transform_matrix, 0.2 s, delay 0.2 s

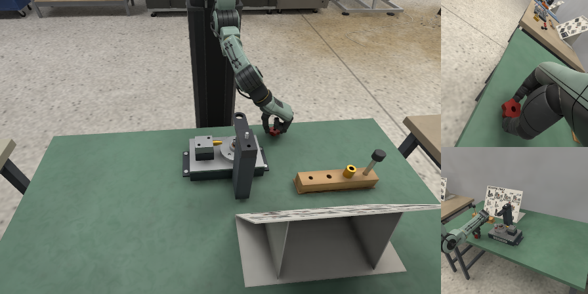R 507 143 26, 0 0 -100, 19 98 0, 18, tips 20 30 149, 20 83 150, 8 52 80, -13 49 71. Base. Camera 1158 -185 677, -67 12 -73, 16 99 2
matrix: -0.982 0.187 -0.002 0.507 0.187 0.982 -0.001 0.143 0.002 -0.001 -1.000 0.026; gripper: 0.018; thumb: 0.020 0.030 0.149; index: 0.020 0.083 0.150; middle: 0.008 0.052 0.080; ring: -0.013 0.049 0.071
base: 0.000 0.000 0.000

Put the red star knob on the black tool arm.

matrix: -0.980 0.200 -0.002 0.514 0.200 0.980 -0.001 0.138 0.002 -0.001 -1.000 0.053; gripper: 0.003; thumb: 0.021 0.042 0.146; index: 0.021 0.071 0.148; middle: 0.008 0.053 0.076; ring: -0.013 0.051 0.068
